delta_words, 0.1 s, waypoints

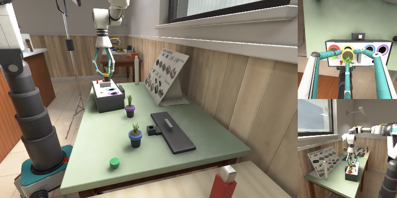R -245 220 843, 1 100 -2, -10 -2 -99, 41, tips 0 -26 199, 24 14 199, -23 14 199. Base. Camera 362, 0 41 91, 100 -1 0

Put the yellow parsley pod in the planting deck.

R down 4 near 2 tipaway 0 close 14t500512497i481489494m519491494
